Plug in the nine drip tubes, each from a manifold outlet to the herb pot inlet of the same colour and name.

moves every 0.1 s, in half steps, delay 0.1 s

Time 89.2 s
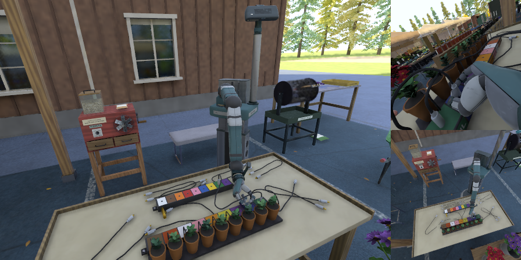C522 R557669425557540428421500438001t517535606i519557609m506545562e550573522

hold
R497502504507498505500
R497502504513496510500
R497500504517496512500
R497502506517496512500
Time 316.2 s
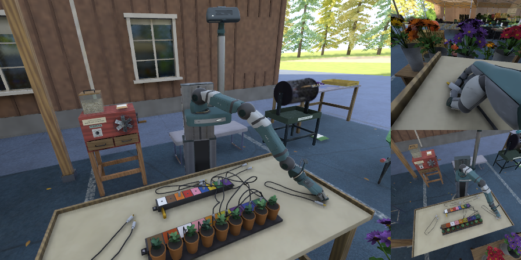C522 R655683450561579510518499402004t518533607i518561608m507543574e568582513

Rt500501498i500497498m500500497
R500500500t501505498i501494498
Rm500500497
Rt501504499i501495499m500500497
R500500500t501504499m500500497
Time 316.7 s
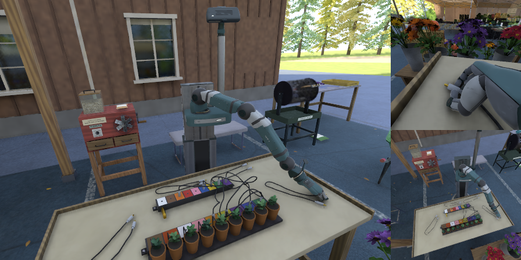C522 R655683450561579510518499402003t518533605i519558607m507544570e568582513

R500502500t500504499i501495498m500500497
Rt500504499i501494498m500500497
Rm500500497
Ri501494497m500500497
hold
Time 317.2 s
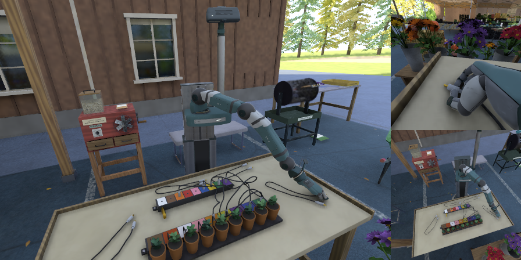C522 R655683449561579510518499402002t518534606i519558608m507544565e568582513

Rm500501498
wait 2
Rt500509496i502490494
Rt501516491i503484489m500500501
Rt502520488i504480485
Rm500501500
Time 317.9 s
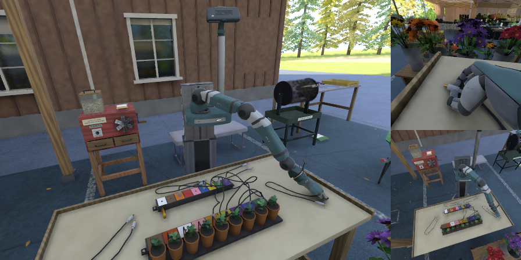C522 R655683449561579510518499402002t518534606i519558608m507545564e568582513

R500500500t502521488i504479485
R500492500m500500499
R498476502500502498500
R494456501499504494500t503518490i504482487m500500499
R484436501500506490500t503514493i503485490m500501498
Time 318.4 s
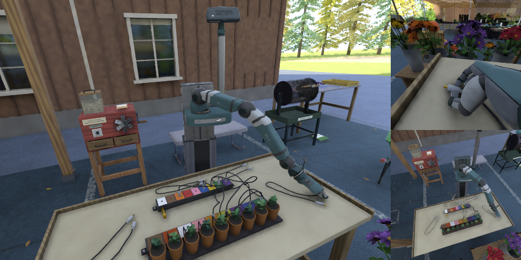C522 R655680449562578510517499401002t517534606i519557608m507545563e568580513

R471420503501512482500t502511494i502487492
R456404504503518472500t502513493i503486491
R444392507505522464500t502515492i502484489m500499501
R433384509506524456500t503517490i500483487
R427382508506526450500t504519489i503481486
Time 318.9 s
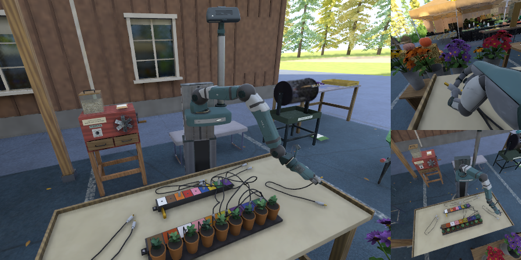C522 R645656450579562501502498400002t517534606i519557608m507545562e566555511

R425380508506524448500t504521487i504479484
R425378508506522448500
R431376507505518452500
R442374507504514458500
R450368505502510468500
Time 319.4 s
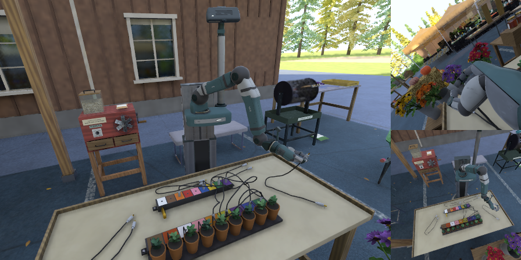C522 R626623451596523485483507402002t518534606i519557608m507545563e557532512

R460362505502508478500
R468358506501504486500
R474354507499504494500
R478356506
R483358505500502500500
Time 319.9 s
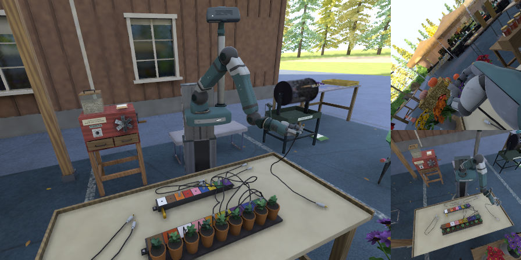C522 R617586452598510480479511403002t518534606i519557608m507545563e543508523

R485364505
R487374506
R489388504
R494400501
R498408500500500500500t503518490i504482487
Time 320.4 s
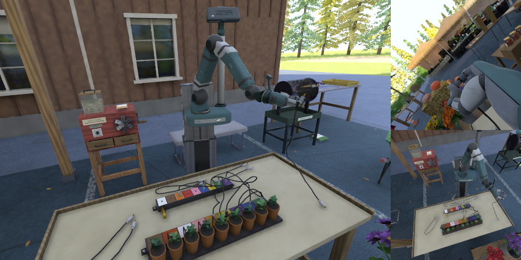C522 R613553454597510479478511403002t518534606i519557608m507545563e527491542

R498416500t502514493i503485490m500501498
R498422500t501510495i502489493
R500426500t501509495m500500499
R500432500m500500501
R500444500
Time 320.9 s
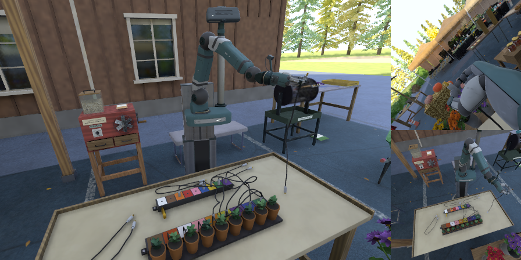C522 R613532454597510479478511403002t518534606i518557608m507546561e518486552

R500458500
R500470500
R500482500
hold
hold
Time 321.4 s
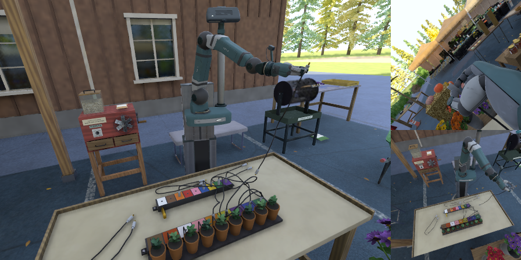C522 R613524454597510479478511403002t518534606i519557608m507546562e515485555

hold
hold
hold
hold
R498502500
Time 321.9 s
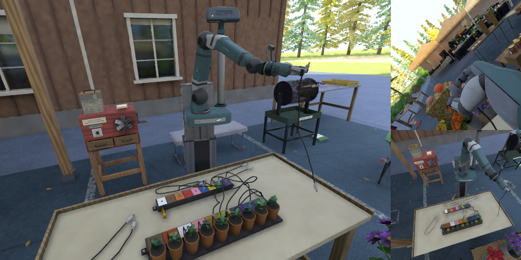C522 R613524454597510479478511403002t518534606i519557608m507546562e515485555

hold
hold
hold
hold
hold
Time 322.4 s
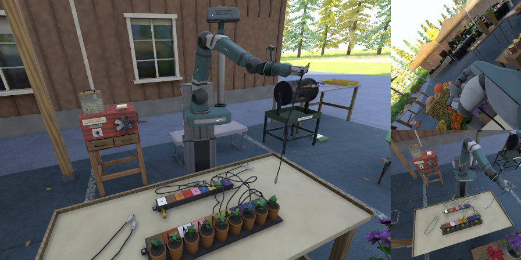C522 R613524454597510479478511403002t518534606i519557608m507546562e515485555

hold
hold
hold
hold
hold
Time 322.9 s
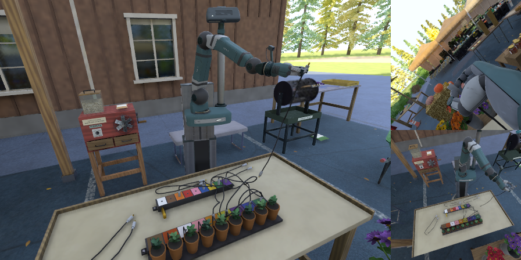C522 R613524454597510479478511403002t518534606i519557608m507546562e515485555

hold
hold
hold
hold
hold
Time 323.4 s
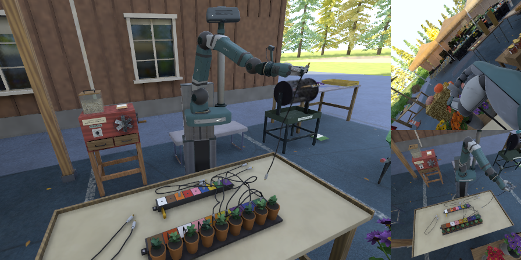C522 R613524454597510479478511403002t518534606i519557608m507546562e515485555

hold
hold
hold
Rt501509496
hold
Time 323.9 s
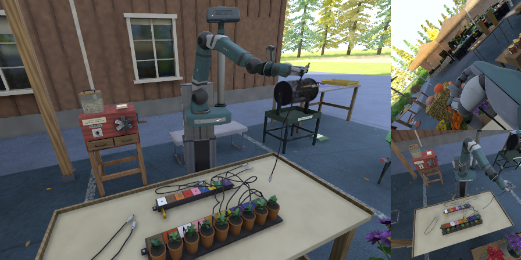C522 R613524454597510479478511403002t518534606i519557608m507546562e515485555

hold
hold
hold
hold
hold
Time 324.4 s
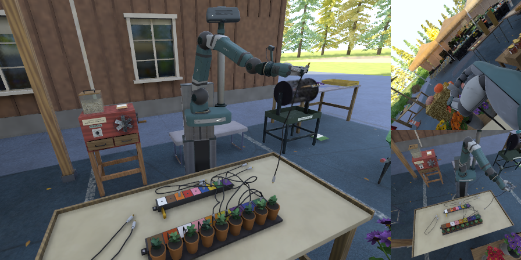C522 R613524454597510479478511403002t518534606i519557608m507546562e515485555

hold
hold
hold
hold
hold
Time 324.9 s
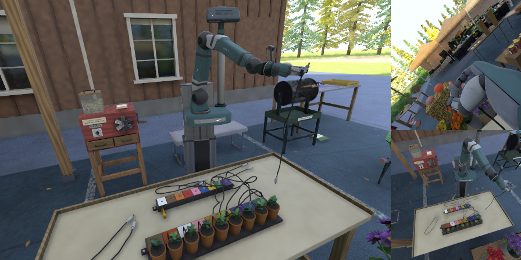C522 R613524454597510479478511403002t518534606i519557608m507546562e515485555

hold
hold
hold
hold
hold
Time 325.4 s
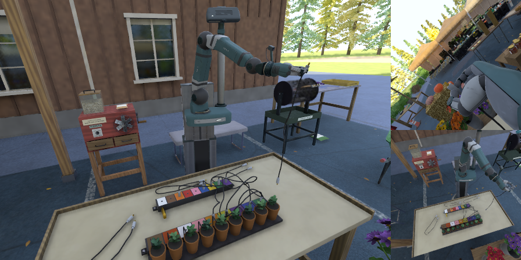C522 R613524454597510479478511403002t518534606i519557608m507546562e515485555

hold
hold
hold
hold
Ri503489492
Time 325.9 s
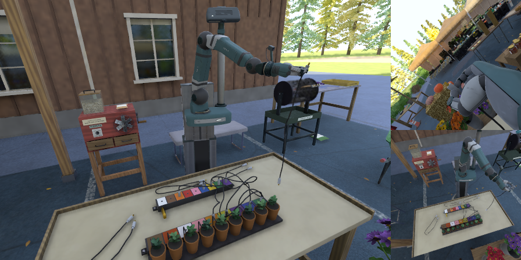C522 R613524454597510479478511403002t518534606i519557608m507546562e515485555

hold
hold
hold
hold
hold
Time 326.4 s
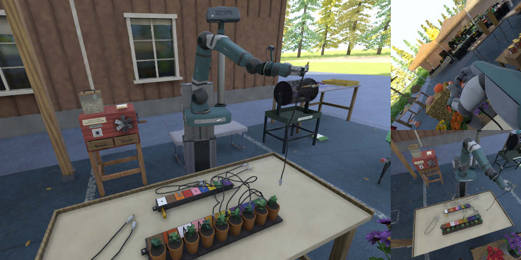C522 R613524454597510479478511403002t518534606i521557608m507546562e515485555

hold
hold
hold
R494494499
R486490497500502500500
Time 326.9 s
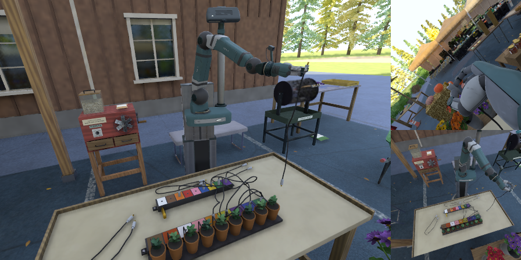C522 R613524454597510479478511403002t518534606i521557608m507546562e515485555

R476484497500504500500
R468480498500504500500
R460474498500506500500
R452470497500508500500
R442470495500510500500
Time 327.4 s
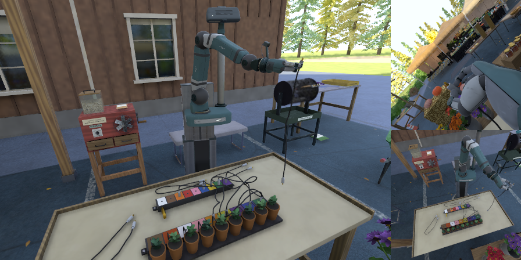C522 R605519453596510475474511404002t518534606i521557608m507546562e511485559

R432470493500512500500
R422470493500514500500
R412468491500516500500t502510496i500488491
R400470491500518500500t502511495i500487490
R390470489500520500500t503514494i501485489
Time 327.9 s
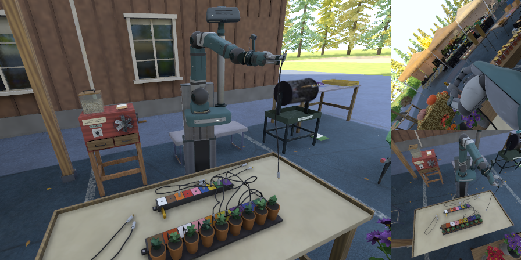C522 R586511451593510464463511408003t518534607i521556608m507546562e504484568

R380470489500524500500t503516492i502484488
R370470487500526500500t503518490i502482486
R364472478500530500500t503521488i504481484
R361474469500532500500i505480484
R359480460500532500500
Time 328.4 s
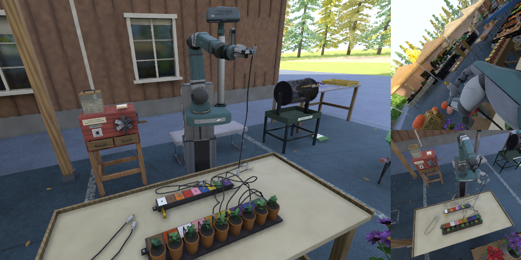C522 R554504447582509444443511418002t519534607i519556608m507546562e499485582

R353486459500534500500
R346492466500536500500
R341496477500536500500
R340498487500536502500
R338500493500536502500
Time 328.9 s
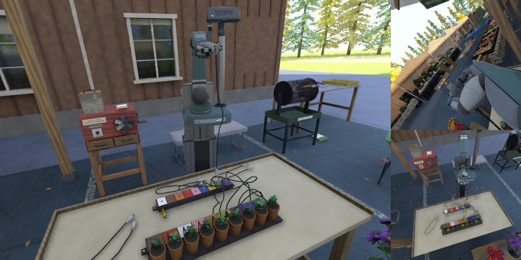C522 R516501438562509422422511439002t519534607i519556608m507546562e503485585

R339500501500536500500
R341502512500536500500
R346502509500534500500
R347504501500532500500
R345510490500532500500
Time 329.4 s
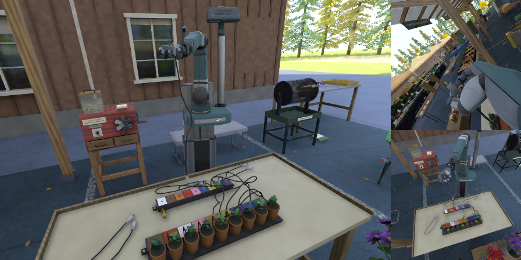C522 R476501439536509407407510464002t519534607i519556608m507546562e508485583

R346516486500530500500
R350522485500528500500
R354528488500526500500
R358532489500524500500
R362536487500522500500
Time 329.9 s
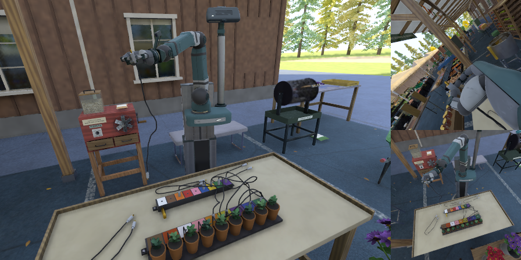C522 R439506435514510401401510487002t519534607i519556608m507546562e504484567

R372538489500520500500
R381540491500518500500
R394538492500514500500
R404538491500512500500
R416538494498510500500
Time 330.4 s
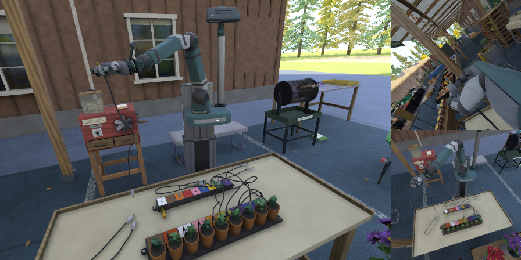C522 R409515431499510401401511502002t519534607i519556608m507546562e492486552

R427536496498510500500
R437536498500508500500
R449536498500506500500
R464546497502504502500
R482556497504502503500
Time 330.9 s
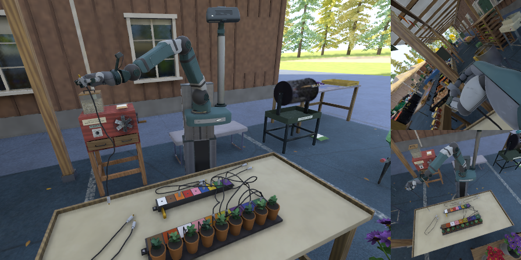C522 R393525430492509401401511509002t519534607i519556608m507546562e482491542

R511568494508496510500
R540576494515492517500t501521488
R571582491527486528500
R592588489538480536500
R602588489544476547500
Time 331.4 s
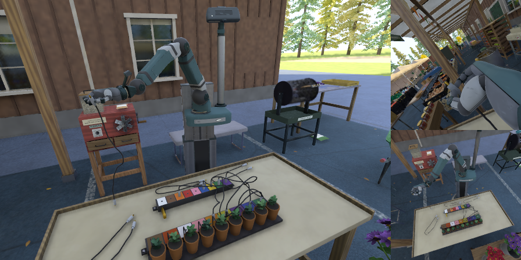C522 R401545428497524403400494502002t519534607i519556608m507546562e479493538

R602590487547472554500
R600590487550470559500
R596588486549470561500
R593586492549468562500
R592586498547466564500
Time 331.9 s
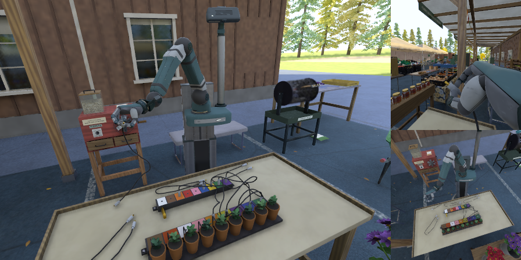C522 R426570426497561421418453466002t519534607i519556608m507546562e483493535

R592586508544466566500
R590588520542464567500
R590588530540464567500
R588588538538464566500
R587588543536462566500
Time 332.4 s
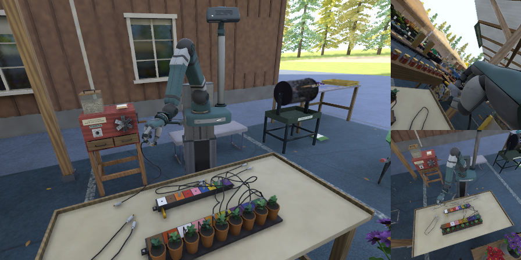C522 R448593432474579445470439427002t519534607i519556608m507546562e486495529

R585586543534460568500
R583580543531460569500
R581572542527458568500
R581560542525456568500
R579546542524456566500
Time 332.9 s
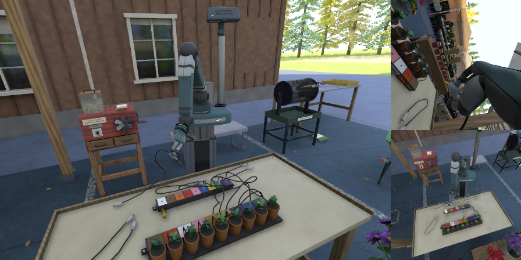C522 R468613444445567451532463413002t519534607i519556608m507546562e490500520

R571538542519460559500
R559538540514466552500
R544550535509474536500
R531564530506482524500
R519580528504490511500
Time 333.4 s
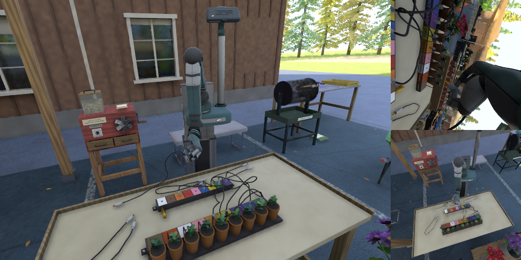C522 R483624454435547440566497425002t519534607i519556608m507546562e496507510

R509592528501496504500
R505596527
R505598527
R506594524
R507586518500498500500
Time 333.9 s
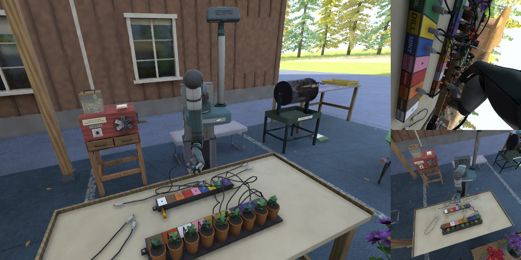C522 R485648461435545439569500427002t519534607i519557608m507546562e495532492

R504554509
hold
hold
hold
hold
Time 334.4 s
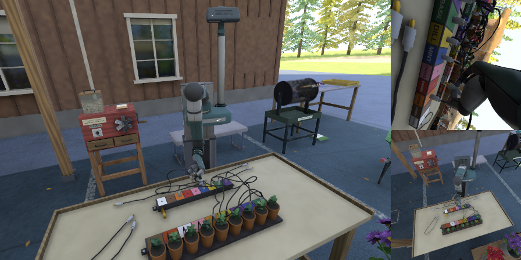C522 R486658463435545438569500428002t519534607i519557608m507546562e495546486

hold
Rt500521488i505479483
R500498498
hold
hold
hold
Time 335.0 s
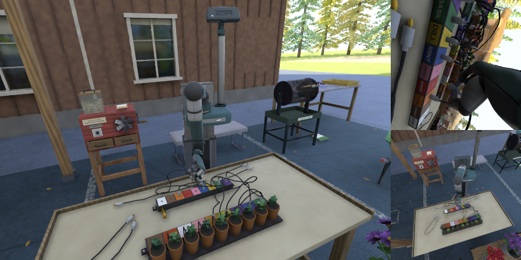C522 R486657463435545438569500428002t518534607i519557608m507546562e495546486

R506524491500498500500
R512546482500496500500
R515542474500496500500
R516524470500496500500
R513514476502496500500t503522485i505479485
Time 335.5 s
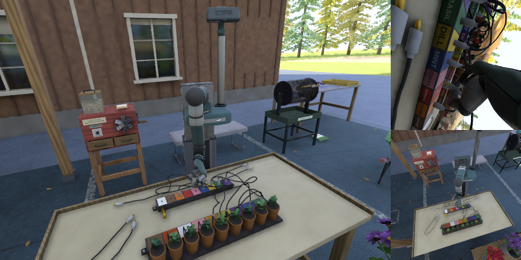C522 R488664458437545437571500429002t518534607i519557608m507546562e497552485

R508508481
R503504486
hold
hold
hold
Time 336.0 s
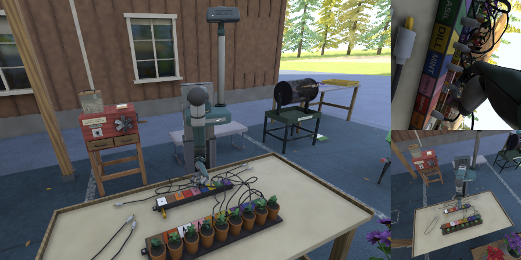C522 R490665455439546436572500431002t518535607i518557609m507546562e499552485

hold
hold
hold
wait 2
R496502499
hold
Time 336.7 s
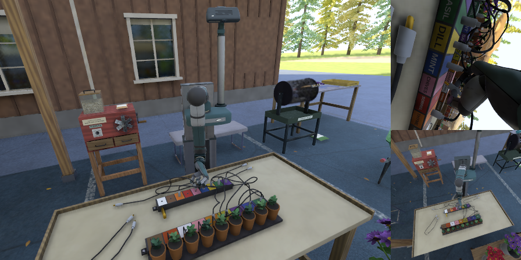C522 R490665455438546436572500431002t518535607i518557609m507546562e499552485

R494504501498502500500
R489506502497506495500
R487508502495506493500
R491506502497504495500
hold
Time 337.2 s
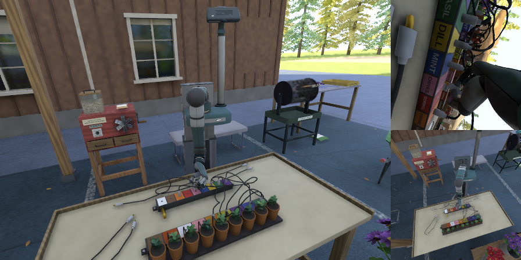C522 R489666455438547437570496429001t518535606i518557609m507546562e498554484

hold
hold
R496502499502500500500
R495502493511502498500
R494504489519502496500
